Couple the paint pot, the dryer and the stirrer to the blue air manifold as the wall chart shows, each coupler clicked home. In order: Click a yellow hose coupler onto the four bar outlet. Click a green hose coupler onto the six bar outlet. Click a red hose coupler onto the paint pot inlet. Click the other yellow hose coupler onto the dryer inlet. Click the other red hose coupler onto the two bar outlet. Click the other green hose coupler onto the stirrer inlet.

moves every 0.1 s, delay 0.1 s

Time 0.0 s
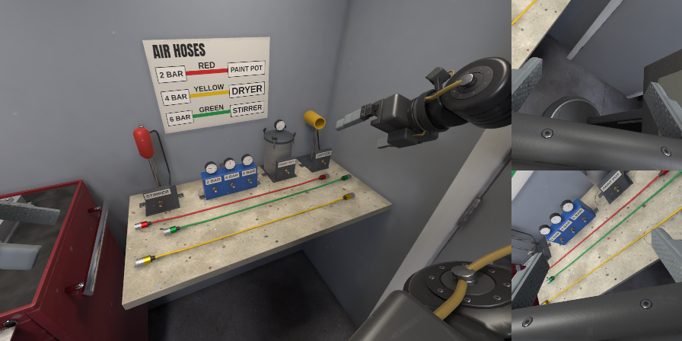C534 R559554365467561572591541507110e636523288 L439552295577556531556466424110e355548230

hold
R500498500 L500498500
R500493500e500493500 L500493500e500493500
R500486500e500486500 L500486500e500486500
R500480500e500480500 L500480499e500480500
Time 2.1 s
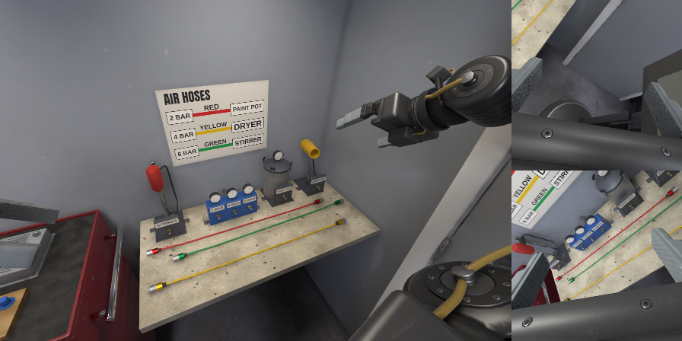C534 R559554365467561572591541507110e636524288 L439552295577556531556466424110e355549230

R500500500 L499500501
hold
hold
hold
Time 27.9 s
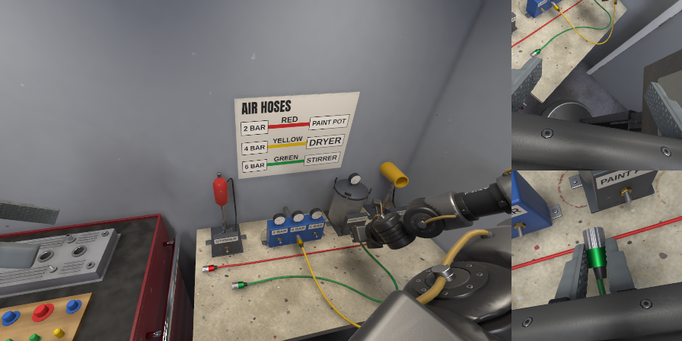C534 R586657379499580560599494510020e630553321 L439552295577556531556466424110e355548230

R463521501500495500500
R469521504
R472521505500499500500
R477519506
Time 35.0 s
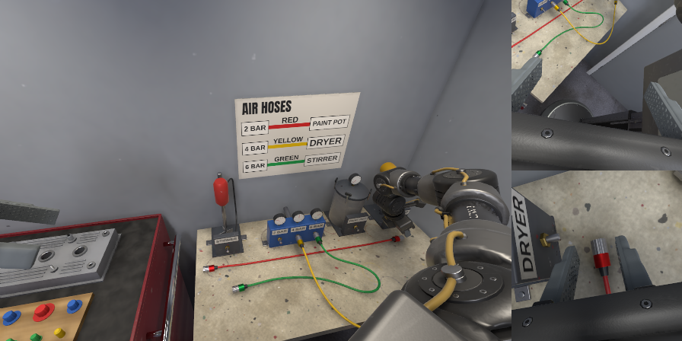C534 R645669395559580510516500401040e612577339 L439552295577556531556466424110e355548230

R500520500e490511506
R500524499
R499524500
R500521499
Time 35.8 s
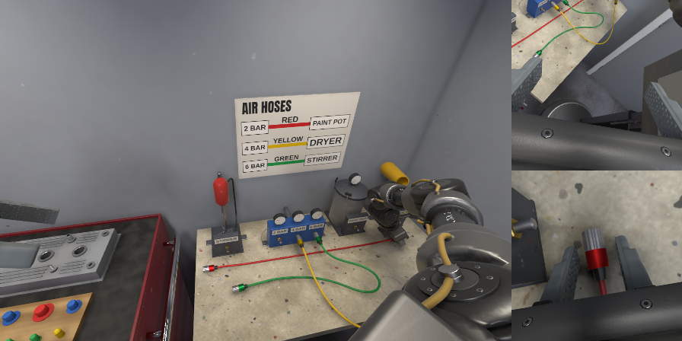C534 R645682395559580510516500401040e605585342 L439552295577556531556466424110e355548230

hold
hold
hold
hold
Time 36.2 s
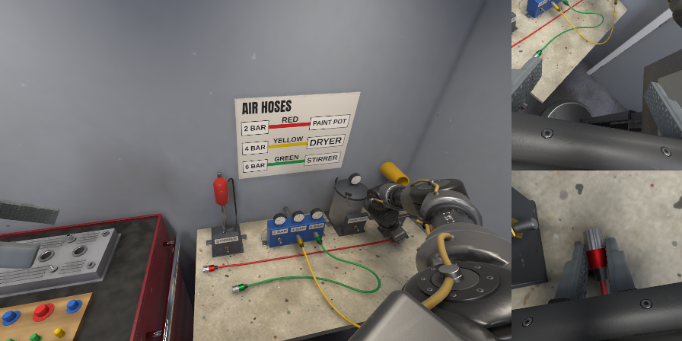C534 R645682395560580510516500401020e605586342 L439552295577556531556466424110e355548230

hold
R499488499500499500500
R497476499500496500500
R492475498500488500500
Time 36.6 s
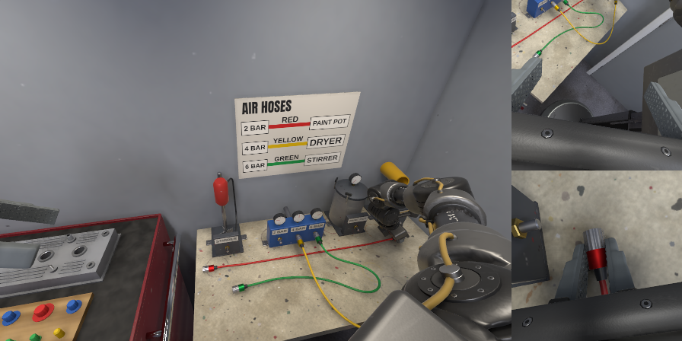C534 R645679394560580511518500402020e606584341 L439552295577556531556466424110e355548230

R486482496499480499500
R482489495498475498500
R481494495498473498500
R481496495499473499500
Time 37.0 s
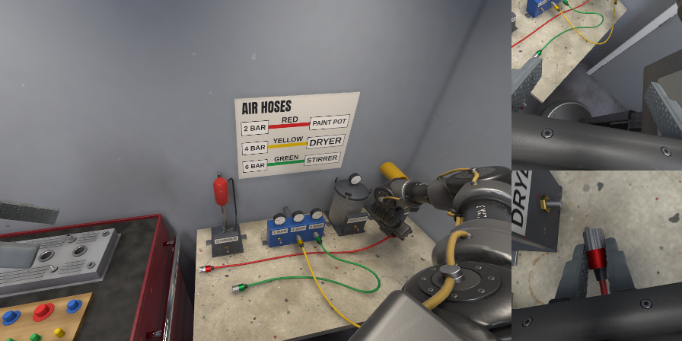C534 R639672393556579526546497411020e616573336 L439552295577556531556466424110e355548230

R480496495499473499500
R479496494499473499500
R479496494499472499500
R479496495499472499500
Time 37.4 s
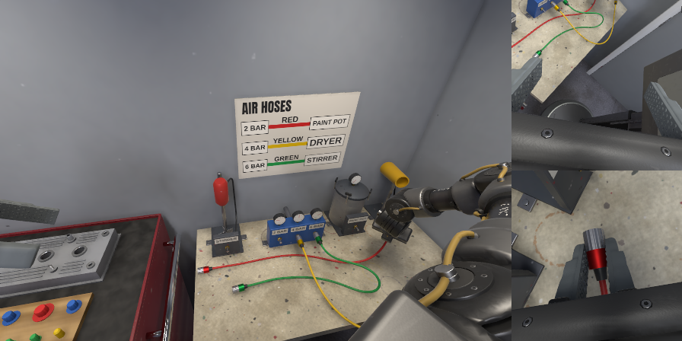C534 R630671391543578544576494435020e623566329 L439552295577556531556466424110e355548230

R479496494499472498500
R478496494499473498500
R478496494499473499500
R478497494499473499500
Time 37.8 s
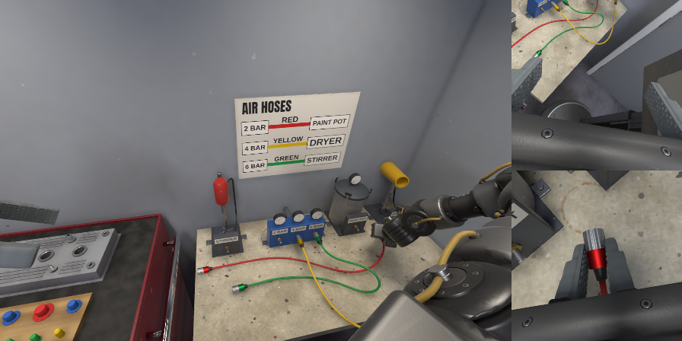C534 R621669389525578557595491470020e627560324 L439552295577556531556466424110e355548230

R478498494499473499500
R476502498499477499500
R475506502499481499500
R475510505499485499500
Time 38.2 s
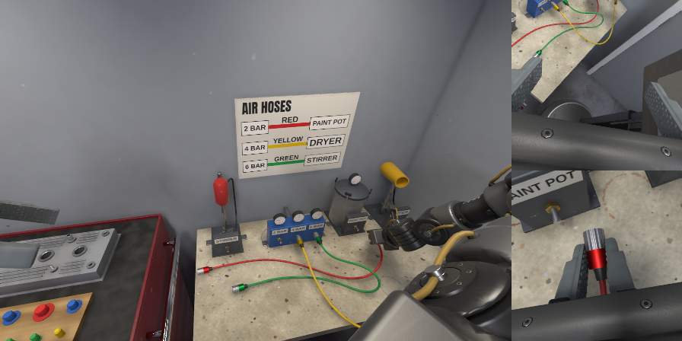C534 R611669387506579561599489505020e628557323 L439552295577556531556466424110e355548230

R479509506499489499500
R487506504500494500500
hold
hold
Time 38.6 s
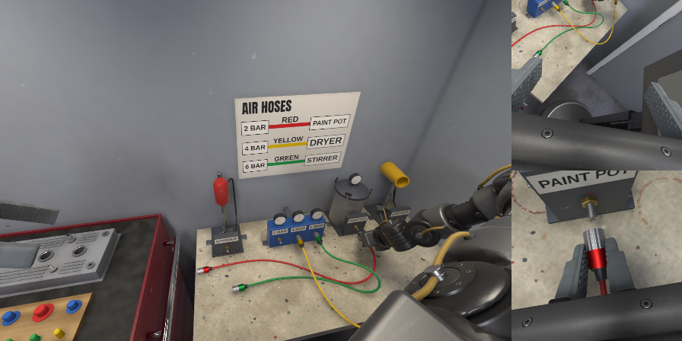C534 R604673389498580560598488519020e627561324 L439552295577556531556466424110e355548230

hold
hold
hold
R500499505
R499498510
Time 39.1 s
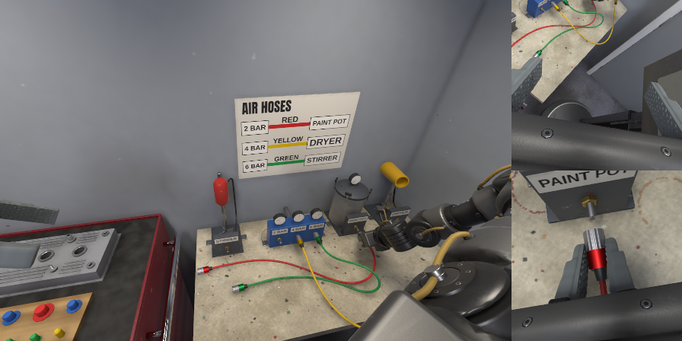C534 R604672389498580561598488519020e627561325 L439552295577556531556466424110e355548230

R498499513
R497500513
R497500514
R497499516
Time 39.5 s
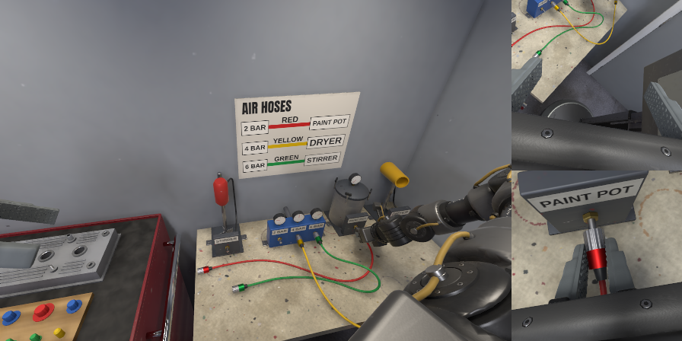C534 R603672394498580560598488519020e626562326 L439552295577556531556466424110e355548230

R497500517
R497500517
R497500517
R498500513502500500500
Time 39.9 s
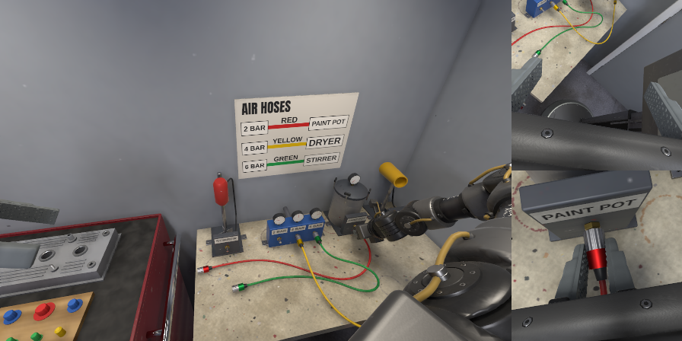C533 R603672398498581559597489519020e625564328 L439552295577556531556467424110e355548232

R498500508
R499499503 L499501503
R500500500
R500499498 L499500501
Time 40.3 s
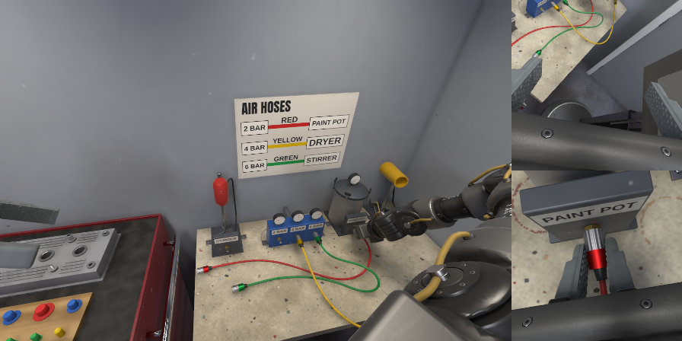C534 R603672397498580559597488519020e625563327 L439552295577556531556466424110e355548230

R500499498
R499499498
R500499498 L500500500
hold
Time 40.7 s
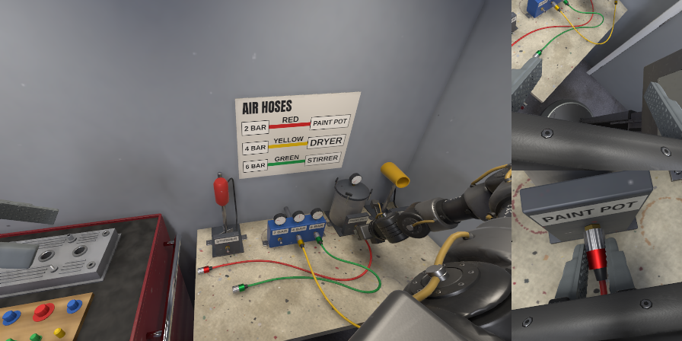C534 R603672396498580560598488519020e626563326 L439552295577556531556466424110e355548230

R500500497500500500521
L500500499
hold
hold
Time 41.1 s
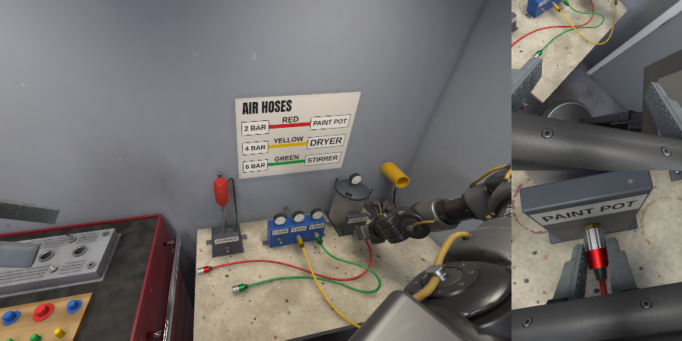C534 R603672396498580560598488519029e626563326 L439552295577556531556466424110e355548230

R500499500 L500500499
hold
R500498500 L499500500
R502488494500502500500
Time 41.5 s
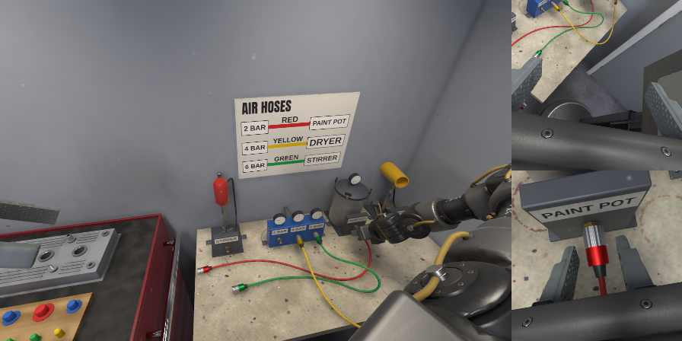C534 R603672396498580560598488519041e626563326 L439552295577556531556466424110e355548230

R508478486500505501500
R523477479501513502500
R540482474501521502500e512476482
R551490473501526503500e510481483
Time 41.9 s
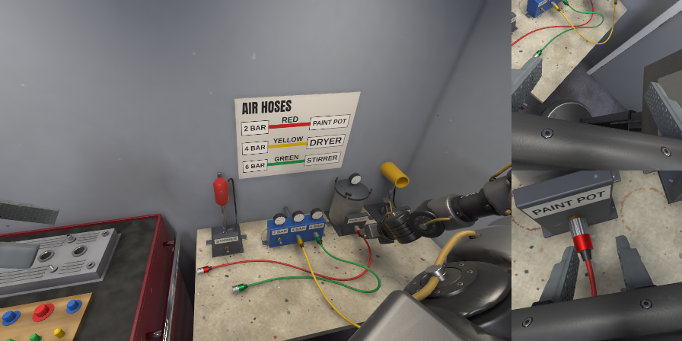C534 R610664389505579561599490505041e629556323 L439552295577556531556466424110e355548230

R556497475501528504500e506486489
R558501475500528503500e504489492
R559501475500528503500
R559503475501528503500
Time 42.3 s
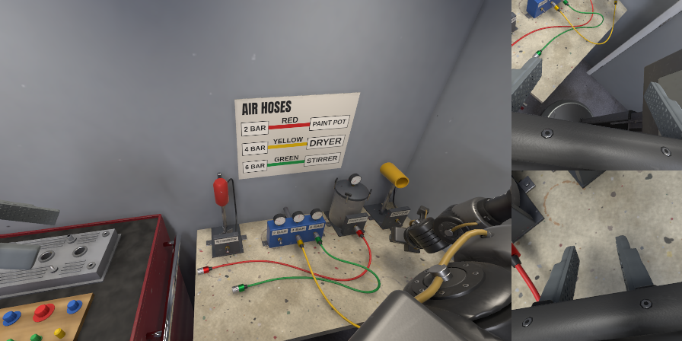C534 R633663378525579556594495466041e631550317 L439552295577556531556466424110e355548230

R561504476501527502500
R560507480500522502500
R556510484500518502500
R543510490500512501500
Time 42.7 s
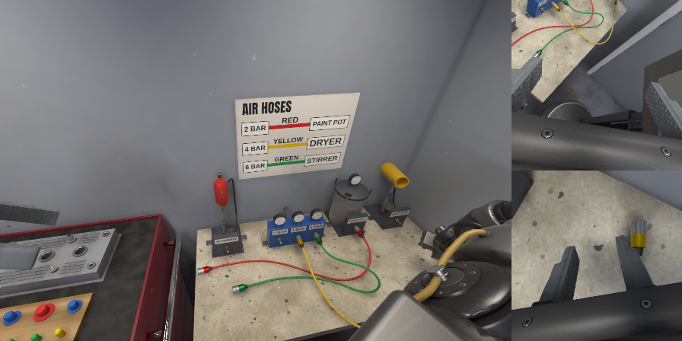C534 R658666369539580545576499435041e632549316 L439552295577556531556466424110e355549230

R530508495500507500500
R515504498500503500500
hold
hold
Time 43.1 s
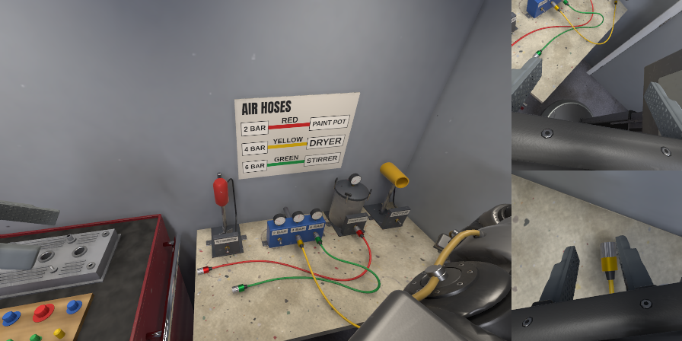C534 R669668367543580541570500428041e631552318 L439552295577556531556466424110e355548230

hold
R500508495500504500500
R501517492500508501500
R500524493500507501500
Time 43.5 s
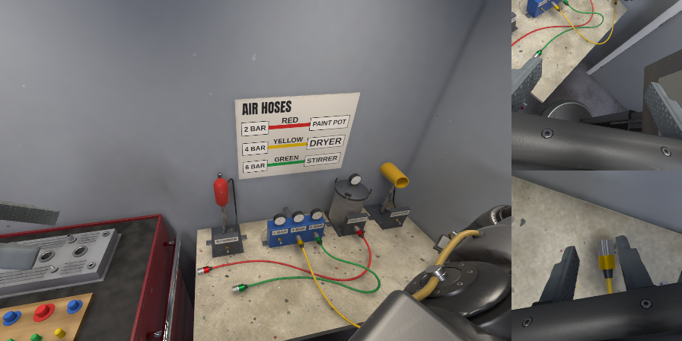C534 R669671365544580540567500426041e631553318 L439552295577556531556466424110e355548230

R500525496500505500500
R499524497
R500519498
R500511500
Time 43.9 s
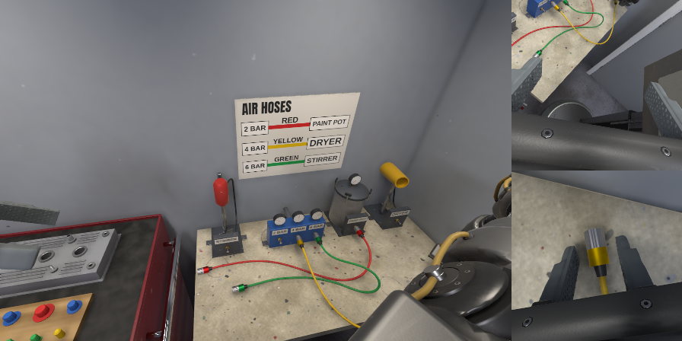C534 R669681363546581537562500422041e628562322 L439552295577556531556466424110e355548230

hold
hold
R500499499500500500460
hold
hold
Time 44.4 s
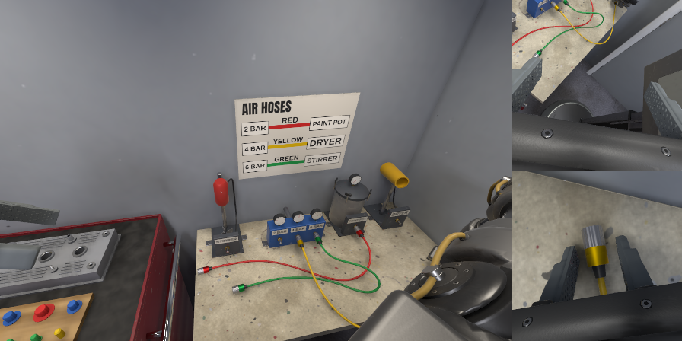C534 R669682364546581537562500422041e627565324 L439552295577556531556466424110e355548230

hold
hold
hold
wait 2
R499487501500499500500
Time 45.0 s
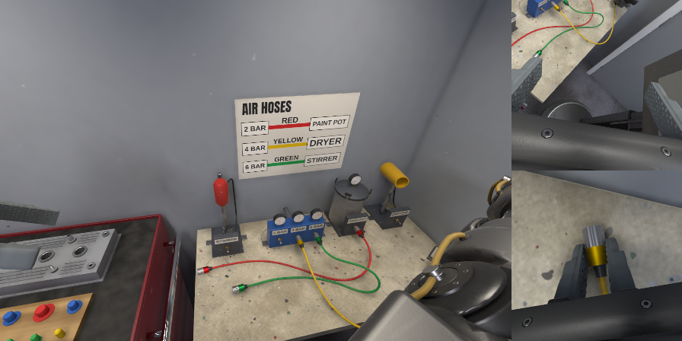C534 R669682364546581537562500422021e627565324 L439552295577556531556466424110e355548230

R498474505500496499500
R494473514499487498500
R488481522499478498500
R486488527499473498500
